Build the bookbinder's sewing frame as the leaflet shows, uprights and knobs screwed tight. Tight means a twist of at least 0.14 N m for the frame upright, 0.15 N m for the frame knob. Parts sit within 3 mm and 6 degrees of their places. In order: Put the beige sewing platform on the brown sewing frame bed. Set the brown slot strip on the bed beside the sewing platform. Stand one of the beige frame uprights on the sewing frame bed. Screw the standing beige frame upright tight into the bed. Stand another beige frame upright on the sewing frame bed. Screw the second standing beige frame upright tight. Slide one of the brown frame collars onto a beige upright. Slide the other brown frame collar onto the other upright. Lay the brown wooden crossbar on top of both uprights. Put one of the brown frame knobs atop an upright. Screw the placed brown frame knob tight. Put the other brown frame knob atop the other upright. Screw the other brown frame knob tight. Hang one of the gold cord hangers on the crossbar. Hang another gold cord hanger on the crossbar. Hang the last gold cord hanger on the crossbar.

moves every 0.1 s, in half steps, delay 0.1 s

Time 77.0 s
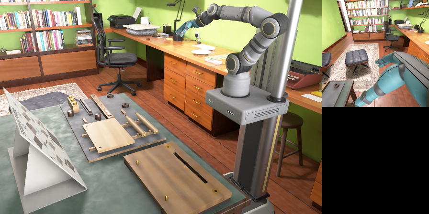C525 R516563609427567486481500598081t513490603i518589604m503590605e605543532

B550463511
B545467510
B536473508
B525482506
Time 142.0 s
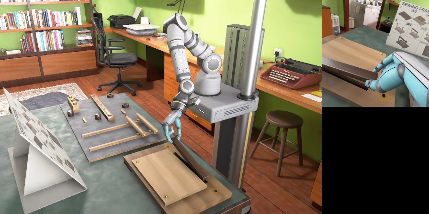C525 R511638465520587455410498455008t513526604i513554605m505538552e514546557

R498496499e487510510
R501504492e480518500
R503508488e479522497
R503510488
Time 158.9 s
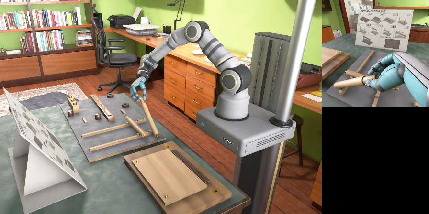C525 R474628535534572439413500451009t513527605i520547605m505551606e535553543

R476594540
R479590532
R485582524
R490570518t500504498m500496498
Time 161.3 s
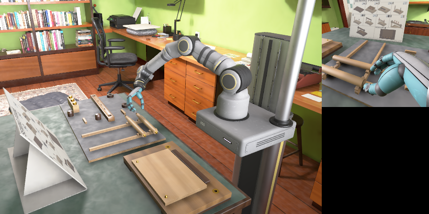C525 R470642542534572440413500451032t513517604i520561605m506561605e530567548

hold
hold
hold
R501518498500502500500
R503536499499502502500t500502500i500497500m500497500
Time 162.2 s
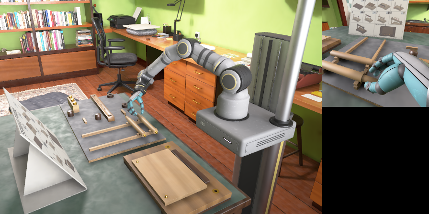C525 R471649542533572439412500452015t513525604i520552606m506553605e528572549

Ri500499500m499500500
Rt500502499i499496499m499498499
Rt500504498m500497498
Rt500506498i499494498m500495499
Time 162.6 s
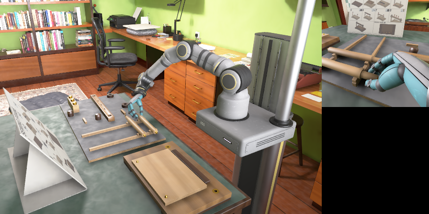C525 R470651542533572439412500453011t513527604i520552606m505550605e528572550

hold
Rt500504499m500498500
R501494498t501505499m500498499
R504472495
R507444488i499494499
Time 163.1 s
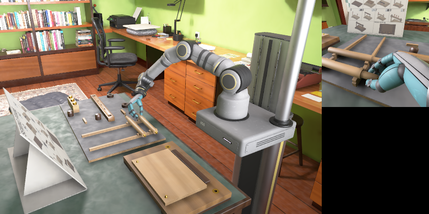C525 R471650542533572439412500453011t513527604i520551606m505548605e529571549

R512412477t500504499i499495499m500499500
R517392466i499496499
R524384454t501505499
R528386445
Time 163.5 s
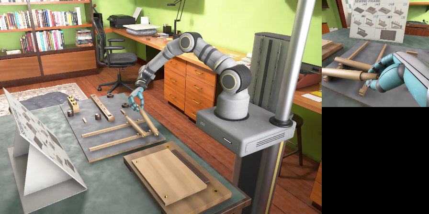C525 R473636538533572439412500453010t512526604i520550606m505548605e533559546

R529400443t502506499i499495499m500498499
R527418448
R520446465
R511470481
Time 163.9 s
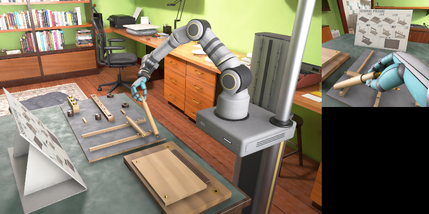C525 R477622530533572439412500453009t512527604i520551606m505547604e539547539

hold
hold
R499498497
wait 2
R492520514
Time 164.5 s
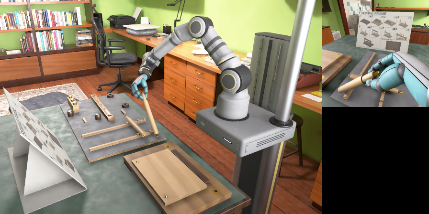C525 R478621529533572439412500453009t512527604i520550606m505546604e540545539

R484542528
R475568543
R472582549
R473592547
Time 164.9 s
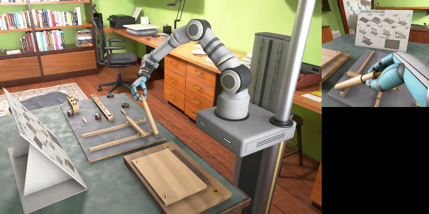C525 R475627533533572439412500452009t512527604i520550606m505546604e536553543

R477596542
R481592533
R484584526
R488572517
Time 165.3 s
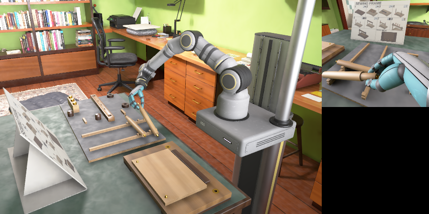C525 R472641540533571438412500452009t513527605i520550606m505547604e530565548

R493560512t501504499i499496499
R495540507t500501500i500499500
Rt500499500i500501500m500501500
Ri500501500
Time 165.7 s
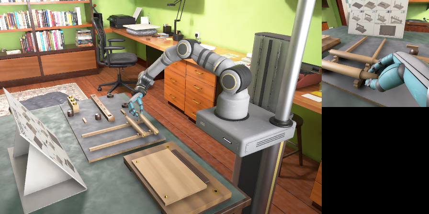C525 R471650542533572438412500452010t513526605i520551607m506547605e529572550

R500500500t500498500i500502500m500502500
Rt500498500i500503500m500503500
Rt500495500i500507499m500507500
Rt500497499i500505499m500507500
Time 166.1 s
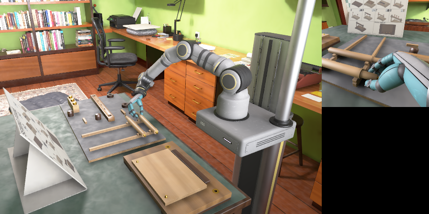C525 R471651542533572439412500453015t513524605i520554606m506550605e529572550

Ri500503499
hold
Ri500499500
Rm500501501
Rt500500501
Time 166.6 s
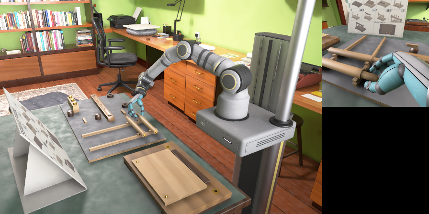C525 R471650542533572439412500453023t513521604i520557606m506557606e529572550

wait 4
Rt500506500i500494500m500494500
hold
Rt500506500i500494500m500494500
Rt500503499i499498499m500499499
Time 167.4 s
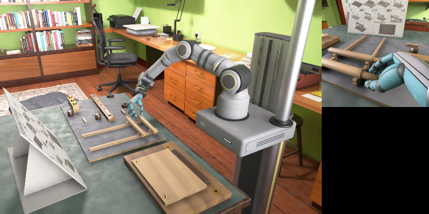C525 R471650542533572439412500453014t513526605i520552606m506552606e529572550

Rt500505498i499497499m500498499
Rt500505498
Rt500506498i500496499m500497499
hold
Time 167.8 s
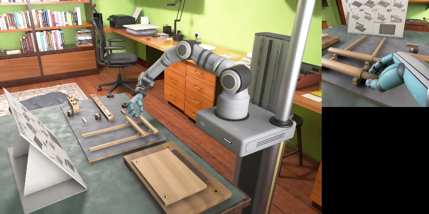C525 R471650542533572439412500453012t513527604i520552606m506551605e529572550

R502486496t500505499
R504460491i499496499
R508428482
R515402471
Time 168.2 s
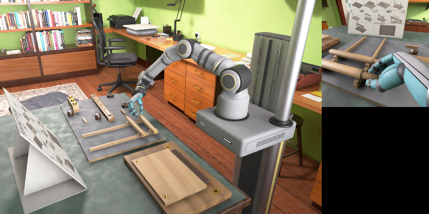C525 R471646541533572439412500453011t513527604i520551605m506550605e530568549

R522388459
R528384447
R529392443
R528408445
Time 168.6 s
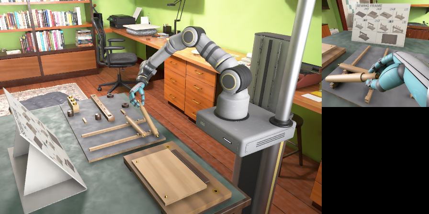C525 R475629534532572439412500453010t512528604i520551605m506550605e536553543

R523434458
R515460471
R506480485
hold
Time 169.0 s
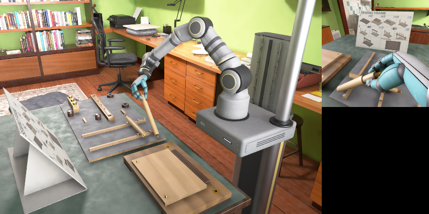C525 R478621529533572439412500453010t512528604i520551605m506550605e540546539

hold
hold
Rt502505499
hold
hold
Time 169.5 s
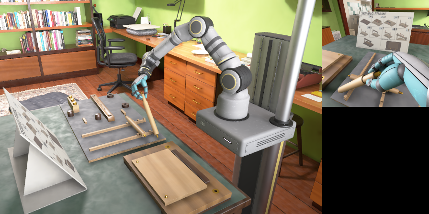C525 R478620529533572439412500453010t513528604i520551605m506550605e540545538

R504476491t502509497i499494498m499497499
R510452478500498500500t502514495i499492497m499495498
R508420457504486502500t502516495i498491497m499494498
R501404437507472505500t502515495
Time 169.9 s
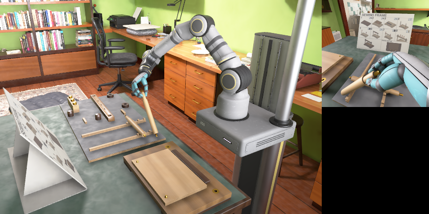C525 R479615526534572439413500451008t513529604i520551605m505549605e542542536

R493400405509452508500i498490497
R488406377512434512500
R493422351513422514500
R498436338514414517500
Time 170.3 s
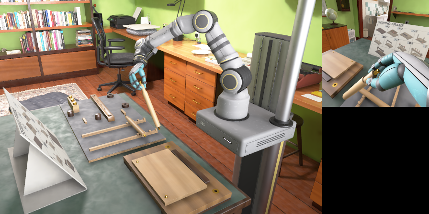C525 R478601511545578456431499428008t513530604i520551606m504549605e542538528

R510448330513410521500
R522456329510408522500t502513495
R535464330507408525500
R544468332503408523500
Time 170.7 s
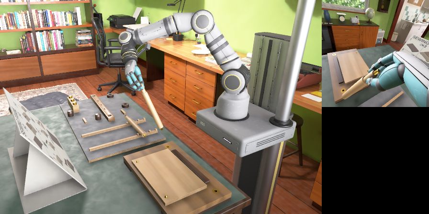C525 R480594486550585485472499404008t513530604i521551606m504549605e538538519

R556474335500410524500
R568476338496410524500
R581478343494410524500
R591480350490408522500
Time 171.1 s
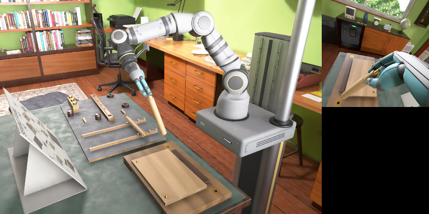C525 R489590461540591507521499402008t513530604i521551606m504549605e535539509

R602482359489408521500
R610486367487408520500
R619488375482408521500
R627490383479408517500
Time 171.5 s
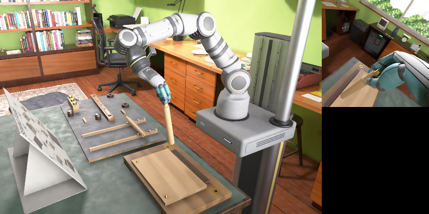C525 R505588440523596517565498424007t513530604i521551606m504549605e535539500

R636492393478406515500
R640496404477406512500
R645504412476408509500t501513496i498489496
R641516421476412505500
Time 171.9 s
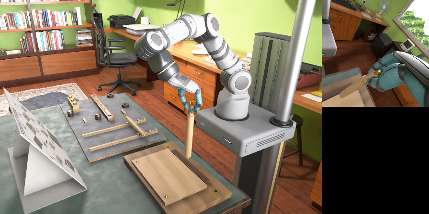C525 R525588424507599513594498465007t513530604i521551606m504548605e537540490

R617534426480426502500
R583552434485444500500
R547562451489466500500t502512496i497491496m501497498
R521562472t503511496
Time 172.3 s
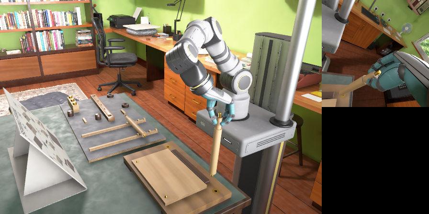C525 R541594413503600506600497499007t512530604i521550605m505548605e537544481

R507546490t503510497i498492497m501497499
Rt503511496i498490497
R499510502t502513495i498489496m500496498
hold
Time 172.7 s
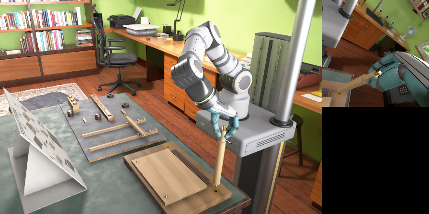C525 R542600411503600505600497502008t513530604i521551605m506549605e536546480

hold
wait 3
R498498504
hold
Rt503514495
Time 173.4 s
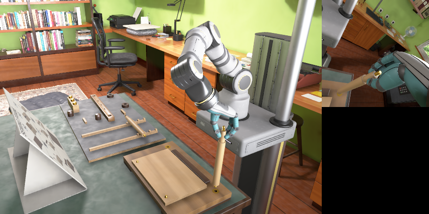C525 R542600411503600505600497502007t512530604i521550605m505549605e536545480

R498498504
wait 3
R499500502498500499500
R497500501
R497502501494500498500
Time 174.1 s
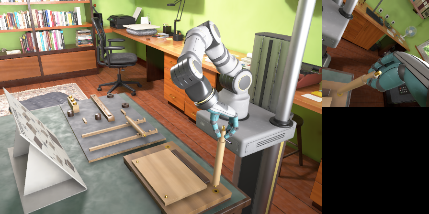C525 R542600412503600504600497502007t512530604i521550605m505549605e536545481

R496502500493500497500
R495504502
R495502502494500498500
hold
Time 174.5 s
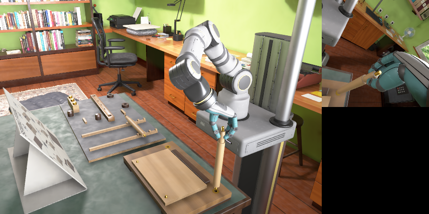C525 R541601411504600501600496502007t512530604i521550605m505549605e535545482

hold
Rt504514495i497489496
hold
hold
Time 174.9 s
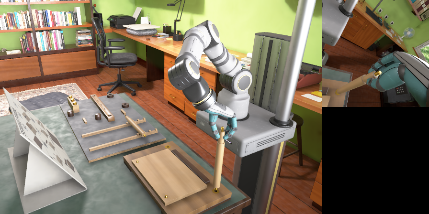C525 R541601411505600500600495502008t513530604i520551605m505549605e535545482

R500498500
R502500501499500502500
R503502499
R500506500
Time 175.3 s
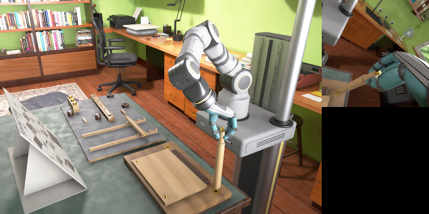C525 R541601411504600500600496502008t513529604i520551605m505548605e535545482

R500506500
R497508501
R499508502
R499510502
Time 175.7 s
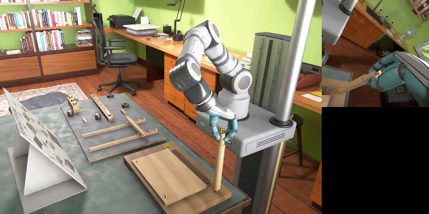C525 R541603411504600500600496502008t513529604i520551605m505548605e535545482

R499510502
R499512502
R497512501
R497512501
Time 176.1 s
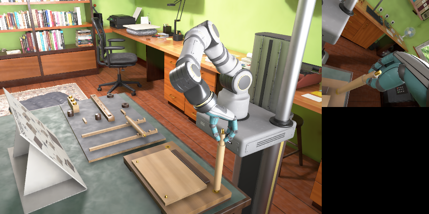C525 R541603411504600500600496502007t513530604i520551605m505548604e535545482

R497512501
hold
Rt502514495m500498500
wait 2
R497504501
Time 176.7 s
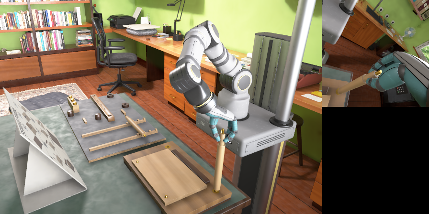C525 R541604411504600500600496502007t513530604i520551605m505548604e535545482

R497498501
R497494501
R497490501
hold
R499490502
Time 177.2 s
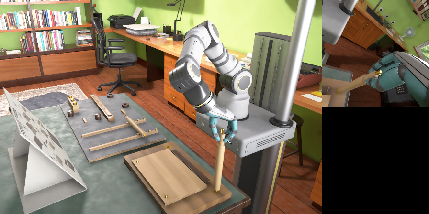C525 R541603411504600500600496502008t513530604i520551605m505548605e535545482

hold
hold
hold
hold
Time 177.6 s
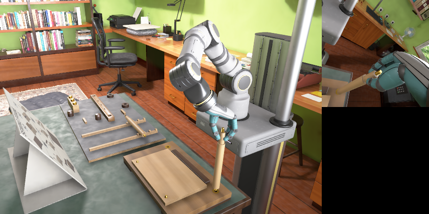C525 R541602411504600500600496502008t513530604i520551605m505548605e535545482

R497498501501500498500
R498496499
R496496498502500496500
hold
R497500501
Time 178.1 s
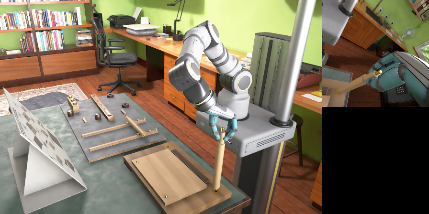C525 R541602411505600501600495502008t513530604i520551605m505548605e535546481

R499502502
R499506502t501513495i498488495
R499508502
R499510502
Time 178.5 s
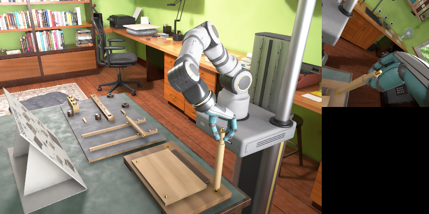C525 R541602411506600501600494502008t513529604i520551605m505548605e535546481

R499510502
R499510502
R499510502
R499508502
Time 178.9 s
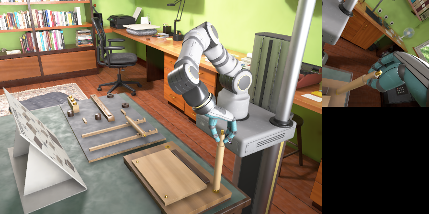C525 R541604411506600501600494502008t512529604i520550605m505548605e534546481

hold
Rt504514496m500497499
hold
hold
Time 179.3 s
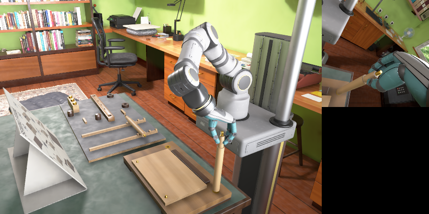C525 R541605411506600501600494502008t512529604i520550605m505548605e534546481

Re508496497
R499500502e522488490
Re536480483
Rt503512496m500498499e544478478
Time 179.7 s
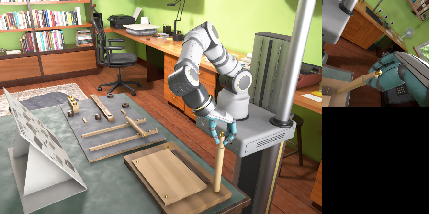C525 R541605411505600501600494502008t512529604i520551605m505548605e535546481

Re549478478
Re548482475
Re548486475
Re546488474
